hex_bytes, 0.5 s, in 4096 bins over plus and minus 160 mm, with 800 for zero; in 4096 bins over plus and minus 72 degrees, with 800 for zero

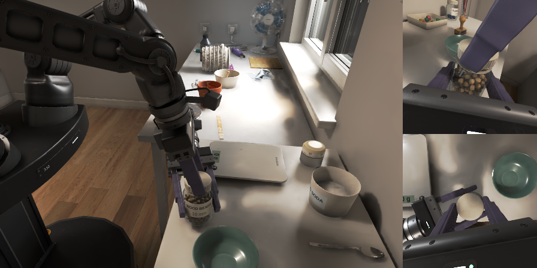R -3 373 434, 29 96 1, 3 0 -100, 55. L 0 442 418, 20 35 -92, -98 0 -22, 65. Camera 485, 1 52 85, 100 -1 0

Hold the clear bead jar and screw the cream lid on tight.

7FD80D81E6CB7C7C5996F7FE7FC8018008008007FE
